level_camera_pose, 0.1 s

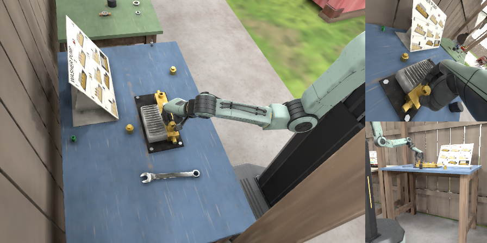R 55 888 642, 0 100 -1, -63 1 78, 24, tips 19 33 148, 31 78 150, 7 77 149, -14 52 67. Base. Camera 1817, 9 80 60, 99 -11 0
R514722410500600499437501578024t500500500i500500500m500500500r500500500 B500500500

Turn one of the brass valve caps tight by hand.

R513722410500600500464500593010t503512497i499495498m500495498
